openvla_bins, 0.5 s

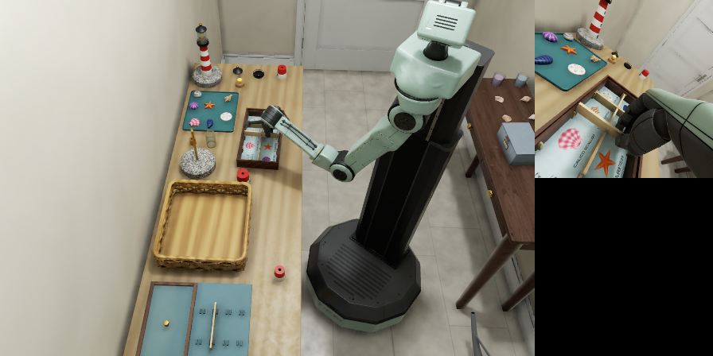R 4 -202 2021, -2 59 80, 9 -80 59, 0, tips 19 46 149, 31 65 150, 8 65 150, -13 52 68. Base. Camera 1522, 0 -62 -79

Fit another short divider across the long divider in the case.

128 132 133 128 130 126 0 128 128 128 128 128 128 128 128 128 128 128 128 128 128 128
